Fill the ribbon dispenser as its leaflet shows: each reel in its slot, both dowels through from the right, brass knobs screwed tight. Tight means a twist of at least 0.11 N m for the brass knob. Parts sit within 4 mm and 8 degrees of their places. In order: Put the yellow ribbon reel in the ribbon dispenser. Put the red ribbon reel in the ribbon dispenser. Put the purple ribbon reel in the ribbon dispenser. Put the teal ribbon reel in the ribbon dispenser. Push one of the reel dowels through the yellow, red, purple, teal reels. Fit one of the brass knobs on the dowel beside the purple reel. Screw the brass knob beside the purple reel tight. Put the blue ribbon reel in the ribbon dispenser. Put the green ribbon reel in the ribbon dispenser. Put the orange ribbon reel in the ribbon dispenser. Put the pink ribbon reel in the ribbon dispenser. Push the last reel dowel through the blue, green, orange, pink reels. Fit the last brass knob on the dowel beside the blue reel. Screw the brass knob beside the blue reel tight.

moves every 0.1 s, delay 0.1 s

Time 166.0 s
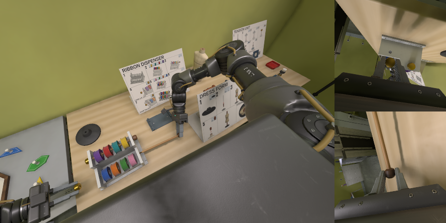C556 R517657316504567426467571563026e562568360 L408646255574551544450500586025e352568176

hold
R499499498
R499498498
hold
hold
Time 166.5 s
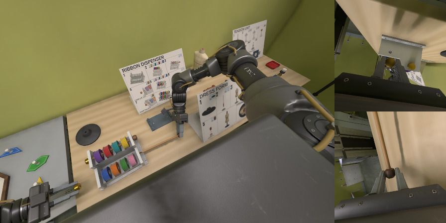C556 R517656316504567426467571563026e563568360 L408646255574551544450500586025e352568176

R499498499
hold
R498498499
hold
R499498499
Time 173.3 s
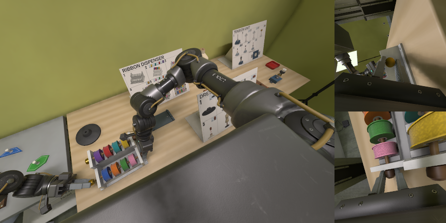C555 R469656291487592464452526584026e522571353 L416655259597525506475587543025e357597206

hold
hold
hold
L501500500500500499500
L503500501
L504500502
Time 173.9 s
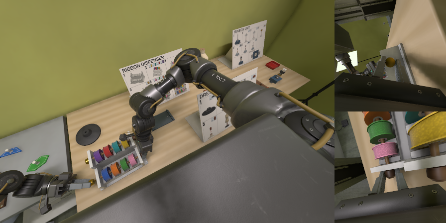C556 R469656291487593465452525584026e521571353 L416655259597525506475587543025e357597206

L504500502
L504500502
L505500503
L505500503
L504500503
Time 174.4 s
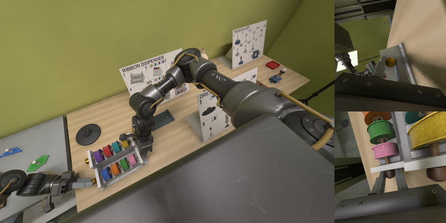C556 R469656291487593465452525584026e521571353 L419655261597525506475587543025e357598206

L503500502
L502499501
L502499501
hold
hold
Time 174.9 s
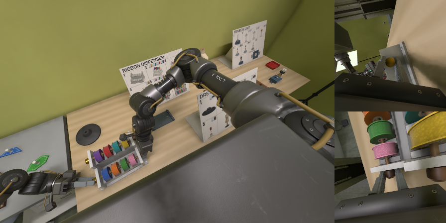C555 R469656291487593465452525584026e521571353 L420655261597525506475587543025e358598206

L502501501522500512500
L502502501543500524500
L501501501553499530500
L501501501553500530500e496469450
L500500503554500530500
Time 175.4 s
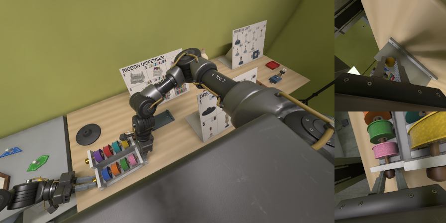C555 R469656291487593465452525584026e521571353 L420656262584546527453538580025e356591192

L500500503553500530500
L501499502554500530500
L501498502553500530500
L501498502553500530500
R498500499 L501499501551500529514
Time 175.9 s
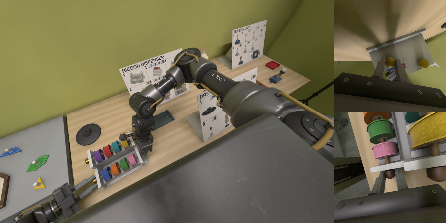C555 R469656291488593465452525584026e521571353 L419655263560538571461437567025e358583173

L501500500534499519509
L502500500514499508500
hold
hold
hold
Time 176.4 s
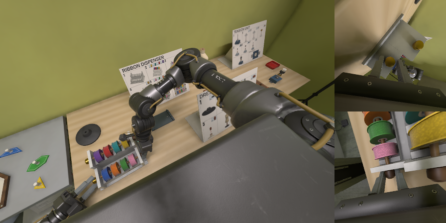C556 R469656290487593465452525584026e521571353 L419655263552521583479409536034e364591168

L500501499496500498500
L499501499479500488500
L498501499460501476500
L499501499449501470500
L500501498446501470500
L500501497446501470500
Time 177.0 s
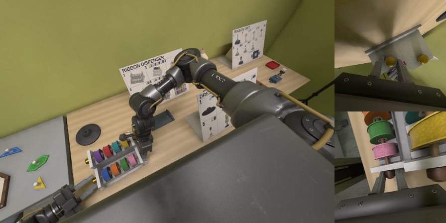C555 R469656291487593465452525584026e521571353 L419656263562540568458444571034e358584173

L499501497446501470500e492513537
L500500498445501469500
L500499498446501469500
L501498498446501469500
L501498499449501471478
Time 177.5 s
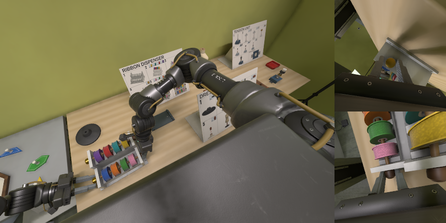C556 R469656290487593465452525584026e521571353 L419656261589541520458556572034e356593196

L501497501466501481500
L501498501486501492500
hold
hold
hold
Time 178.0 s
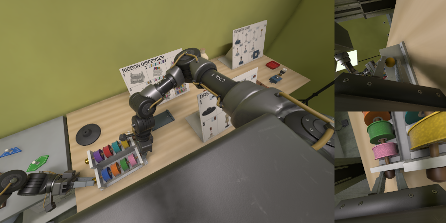C556 R469656290487593465452525584026e521571353 L419655261597525506475587543025e358598205

L501500501504500502500
L501501500521500512500
L501502501541500523500
R499500499500501500500 L501501501552500529500e493470449
L500501502554500530500
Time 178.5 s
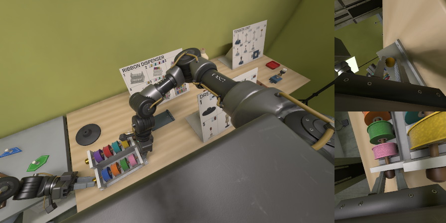C556 R469656290487593465452525584026e522571353 L420656261592537515462566565025e356594197

L500500502553500530500
L500499503554500531500
L500499502554500531500
L501498502554500531500
L501498502555499531500
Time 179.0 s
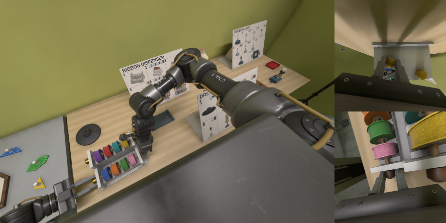C555 R469656291488593465452526584026e521571353 L419656263567547558453465581025e357582175

L501498501551499528514
L501500500533499519509
hold
hold
hold
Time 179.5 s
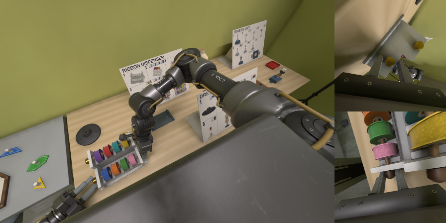C555 R469656291487593465453525584026e521571353 L419655263552521583479410537036e364590168

hold
L499500500497500498500
L499500500480500488500
L500501500460501476500
L500502499449501470500
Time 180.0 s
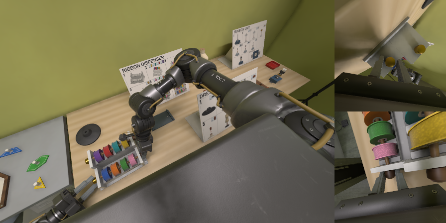C555 R469656291487593465453525584026e521571353 L419655263555530578469421552034e362588169

L500502498447501470500
L500501497446501470500e487498530
L500500497446501470500
L500500497445501470500
L501499498445501469500
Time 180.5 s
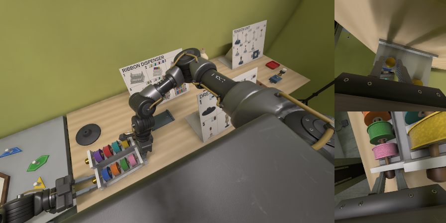C555 R469656290487593465453526584026e521571353 L419656262582548533451526583034e355587186

L501499498445501469500
L501498499450501471478
L501497500467501481500
L502498501486501492500
hold
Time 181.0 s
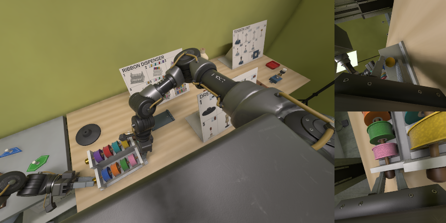C556 R469656290488593465453526584026e521571352 L419655261597525507474586543026e358598205

hold
hold
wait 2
L501501500522500511500
L501502501543500524500
L501502501553500530500
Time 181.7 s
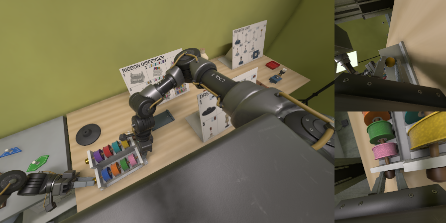C556 R469656290487593464452526584026e521571352 L420656261594533512466574558025e356594196

L500501501554500531500
L500501502554500531500
L500500502554500531500e503477462
L500499502554500531500
L500499502554500531500
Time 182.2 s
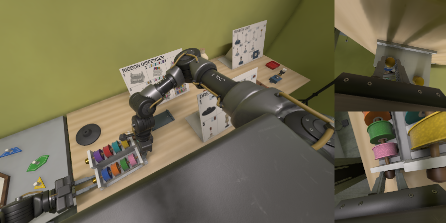C555 R469656291487593465452526584026e521571353 L419656262572549550450486585025e356583178

L500498502554500531500
L500498501550499529515
L501499500533499519509
L501500500514499508500
hold
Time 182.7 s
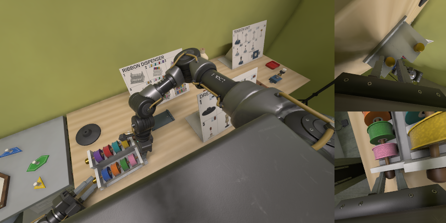C555 R469656291487593465452525584026e521571353 L419655263553522582477411539040e363590169

L500500500497500498500
L500501500479500488500
L500501500460500477500
L501501499449501471500
L501501498447501470500
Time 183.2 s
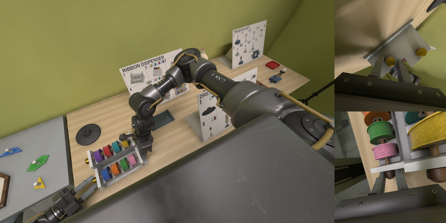C555 R469656290487593465453525584026e521571353 L419656263559537572461435565034e359584173

L500501497446501470500
L500501497446501470500
L500500498445501469500e496522544
L500499498446501469500
L501498499446501469500
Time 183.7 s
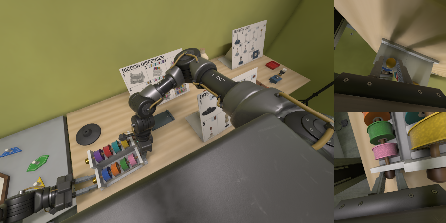C555 R469656290487593465453525584026e521571353 L420656262582547532451527583034e355588186

L502498499450501471478
L501497501468501481500
L501498501486501492500
hold
hold
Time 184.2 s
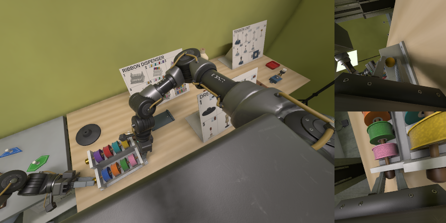C556 R469657290487593465452526584026e521571352 L420655261597525506475587543025e358598206

hold
L501500500504500502500
L501501500521500512500
L501502500540500523500
L500501501551500529500
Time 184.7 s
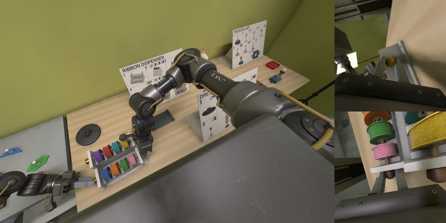C556 R469657290487593464452526584026e521571352 L420656261593534512466574558025e356594197

L500501501554500530500
L500500502554500530500
L500500502554500531500e502476462
L500499502553500531500
L500499502553499530500
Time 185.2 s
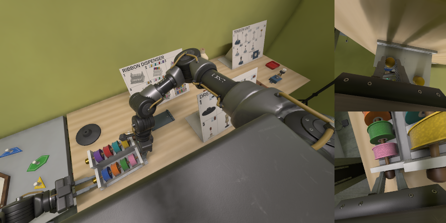C555 R469656291487593465452526584026e521571353 L419656262569548555451474584025e357582176

L500498502554499530500
L500498501551499529515
L500499500533499520509
L501500500514499508500
hold
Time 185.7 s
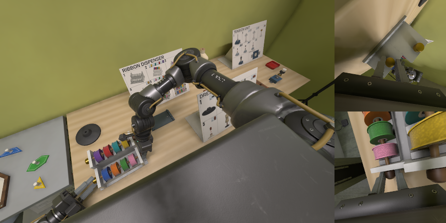C555 R469656291488593465452525584026e521571353 L419655263552522583478410537034e364590169

L500501500497500498500
L500502500479501488500
L500502499460501477500
L500501499449500471500
L500501498446500469500
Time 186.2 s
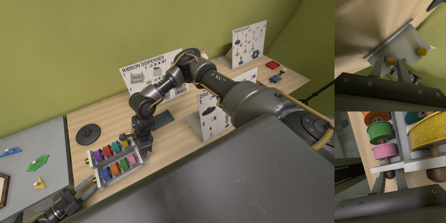C555 R469656291487593465453525584026e521571353 L419656263557533575465427559034e360586171

L500501497446501470500
L500500497446501470500
L500500498445501469500
L501499499446501469500
L501498499446501469500
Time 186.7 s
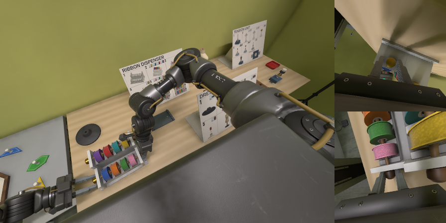C555 R469656290487593465453526584026e521571353 L420656262582548533451527583034e356588185

L501497499449501471478
L501497501466501480500
hold
hold
hold
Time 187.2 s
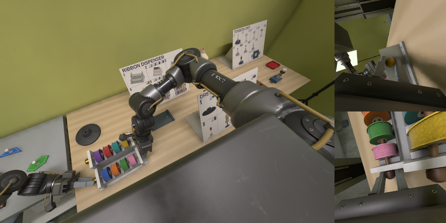C556 R469656290487593465453526584026e521571352 L420655261597525507475587543025e358599205

hold
hold
L501501500521500512500e494487478
L501502501542500524500
L501501501554500530500
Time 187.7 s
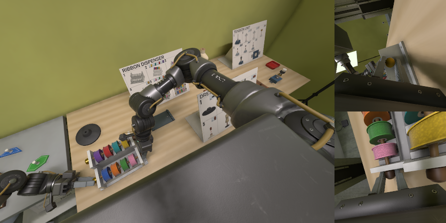C556 R469656290487593465453526584026e521571352 L420656261595529509470581551025e357597202

L501500502554500530500
L500500502554500530500
L500499503554500531500
L500498503554500531500
L500498502554500530500
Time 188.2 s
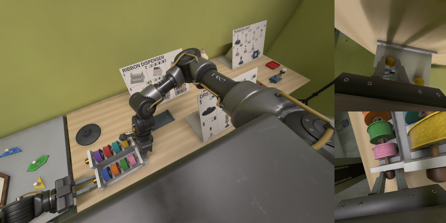C556 R469656290487593464452526584026e521571353 L419656262571549550450486585025e356584178

L501498502555500531500e516516480
L501498501551499529514
L501499500533499519509
L501500500515499508500
hold
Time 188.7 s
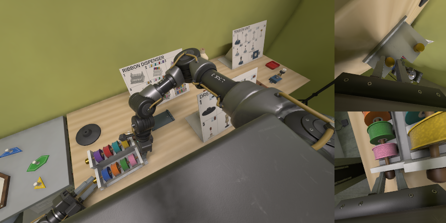C555 R469656291488593465452525584026e521571353 L419655263553522582477411539036e363590169

L500500500497500498500
L500501500479500488500
L501501499460501477500
L501501499449501471500
L500501498447501470500
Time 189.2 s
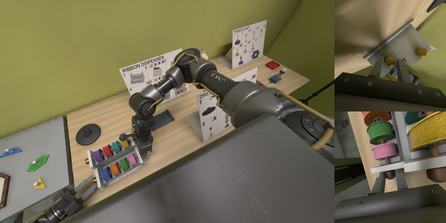C555 R469657291487593465453525584026e521571353 L419656263557533575465428559034e360586171

L500502497446501470500
L500501498446501470500
L500500498446501470500
L500499498446501470500
L501498498446501469500
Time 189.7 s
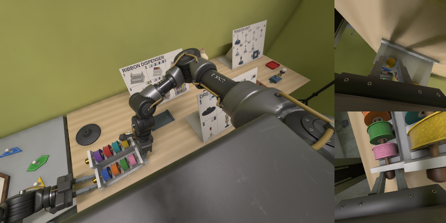C555 R469657290487593465453526584026e521571353 L420656262582547533451526583034e356588186

L501497500450501471478
L501497501467501481500
L501498501486501492500
hold
L501500500503500501500
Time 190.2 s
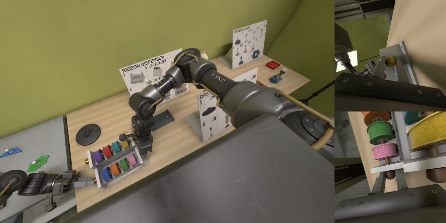C556 R469657290487593465452526584026e521571352 L420655261597525506475586543026e358599205

L501501500521500512500
L501502501541500523500e491475457
L500501501551500529500
L500501501553500530500
L500500502554500531500
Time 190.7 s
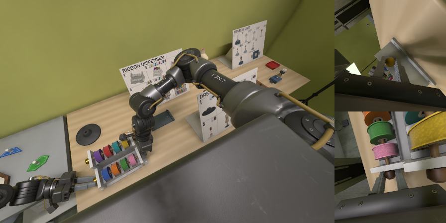C555 R469657291487593464452526584026e521571353 L420656262587543522456549575025e356591192

L500500503555500531500
L500499503554500531500
L500498502554500531500
L500498502553499531500
L501498501550499529514
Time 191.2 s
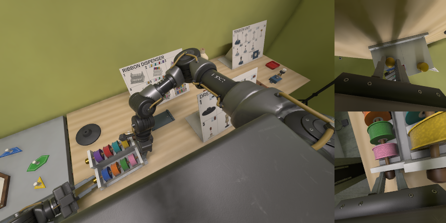C555 R469656290488593465452526584026e521571353 L419656263562541567458445572025e359583173

L501499500533499519509
L501499500514500508500
hold
L500501500497500498500
L500502500479500487500
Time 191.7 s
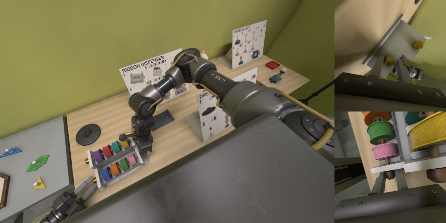C556 R469656290488593465452526584026e521571353 L419655263552521583478410537034e364590168

L501501500460500476500
L500501499450501471500
L500501498447501470500
L500501497446501470500
L500500497445501470500
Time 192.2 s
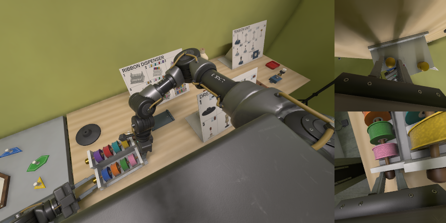C556 R469656290487593465452526584026e521571353 L420656263566545560453462580034e358583174

L500500498446501470500e495522544
L501499499446501470500
L501499498446502469500
L501497499450501471478
L501497501467501481500
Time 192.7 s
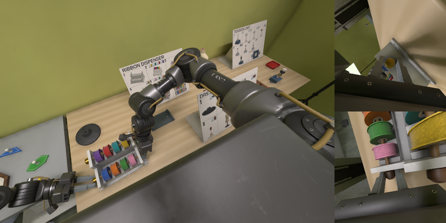C556 R469656290488593465452526584026e521571353 L420656261593534513465573559034e357597201

hold
hold
hold
L501500500500500499500
hold
